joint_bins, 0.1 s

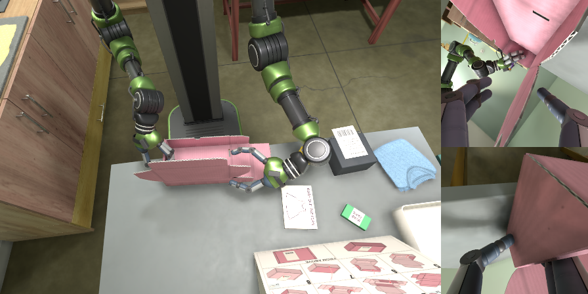R joints -20 -16 110 -37 -67 -53, 491 -122 34, 62 32 -72, -18 95 26, 3, tips 0 -8 141, 12 14 143, -12 12 146. L joints 13 21 63 66 -82 -166, 562 113 128, -33 -93 -15, 86 -23 -46, 75, tips 0 47 146, 12 -45 147, -12 -45 147. Torso joints 659. Base. Camera 843 67 819, -46 1 -89, 12 99 -5

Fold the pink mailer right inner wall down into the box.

128 128 128 128 128 128 0 128 128 128 128 128 128 128 128 128 128 125 132 128 127 129 151 128 128 128 128 128 128 128 128 128 128 128 128 128
